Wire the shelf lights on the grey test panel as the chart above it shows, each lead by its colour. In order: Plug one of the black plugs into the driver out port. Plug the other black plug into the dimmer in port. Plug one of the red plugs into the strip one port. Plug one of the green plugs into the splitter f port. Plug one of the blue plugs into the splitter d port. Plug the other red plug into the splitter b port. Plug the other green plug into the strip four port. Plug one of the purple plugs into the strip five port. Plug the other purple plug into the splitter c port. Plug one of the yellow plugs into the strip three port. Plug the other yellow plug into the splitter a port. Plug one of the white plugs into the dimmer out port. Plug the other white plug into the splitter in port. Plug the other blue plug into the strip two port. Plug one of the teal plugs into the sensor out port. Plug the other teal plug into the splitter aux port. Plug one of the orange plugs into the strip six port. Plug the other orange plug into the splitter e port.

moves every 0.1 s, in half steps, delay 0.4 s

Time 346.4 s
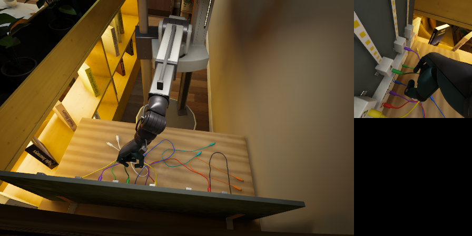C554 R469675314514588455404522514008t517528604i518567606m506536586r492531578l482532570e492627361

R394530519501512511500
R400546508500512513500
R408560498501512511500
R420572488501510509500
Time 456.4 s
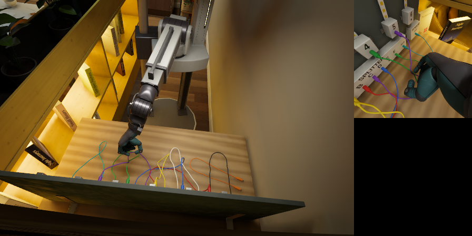C554 R471687332535583457406531484008t518528604i518567605m506536586r492531578l482532570e483637384

R606470498498476506500
R608472494498476506500m500500501
R607478490496476505500
R608482486496474507500
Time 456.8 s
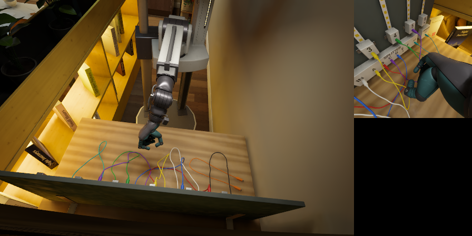C554 R494678336537585462409525469008t518528604i518567605m506536586r492531578l482532570e500631391

R611486483496474507500
R612492481496474505500
R610498480496474505500
R608506480494474504500
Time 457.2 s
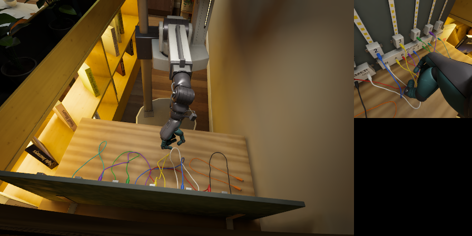C554 R515673335538586466413520454008t518528604i518567605m506536587r492531578l482532570e516626393

R609516478494474504500
R607526477494474504500
R601538477494476504500
R594550477495476503500
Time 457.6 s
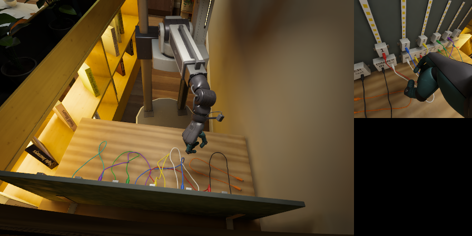C554 R543671332539587472424513436008t518528604i518567605m506536587r492531578l482532570e533626391

R589562479495478503500
R583570479495480503500
R576578481495480503500
R570580481496482501500
